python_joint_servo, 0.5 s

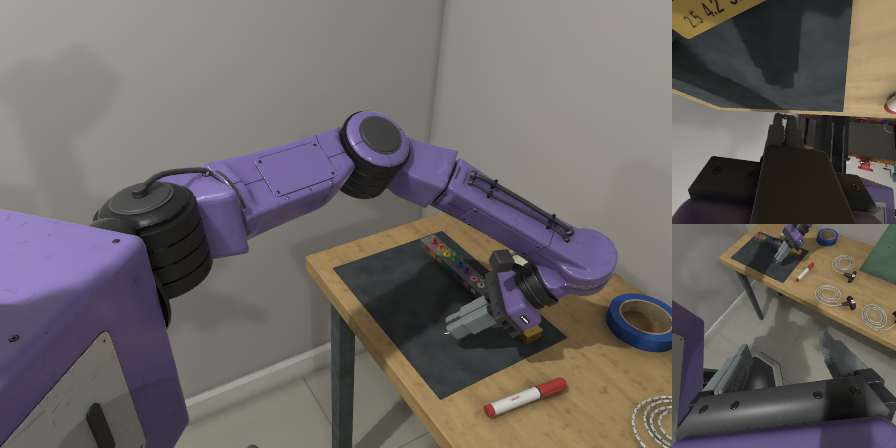R joints 132 50 74 143 100 42 -6, 302 23 1022, 13 69 -71, 99 -9 10, 94. L joints 95 62 54 64 -12 -142 65, 380 509 793, -72 -13 -68, 22 -98 -4, 6. Torso joints 666. Base. Camera 373 -122 1412, -24 78 -58, 96 29 0
right.servo_j([2.306, 0.876, 1.289, 2.504, 1.742, 0.733, -0.110])
right.gripper.move(0.094)
left.servo_j([1.663, 1.081, 0.937, 1.113, -0.201, -2.476, 1.142])
left.gripper.move(0.006)
torso.move(0.666)
base.move(0.000, 0.000, 0.000)

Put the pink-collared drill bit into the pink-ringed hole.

right.servo_j([2.307, 0.876, 1.289, 2.504, 1.741, 0.734, -0.108])
left.servo_j([1.886, 1.548, 1.074, 1.552, -0.840, -2.074, 1.175])
left.gripper.move(0.000)
